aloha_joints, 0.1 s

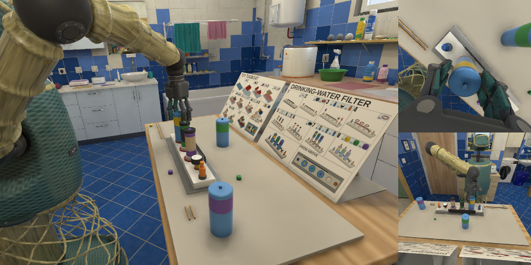R joints 132 20 64 106 -54 -73 28, 633 63 154, 1 0 -100, 69 -73 0, 65. Torso joints 474. Base. Camera 671 -818 431, 4 93 -37, 100 -6 -5
[2.303, 0.348, 1.115, 1.847, -0.938, -1.273, 0.484, 0.58, 0.474, 0.000, 0.000, 0.000]

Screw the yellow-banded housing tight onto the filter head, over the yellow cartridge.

[2.239, 0.376, 1.192, 1.850, -0.996, -1.328, 0.081, 0.58, 0.474, 0.000, 0.000, 0.000]
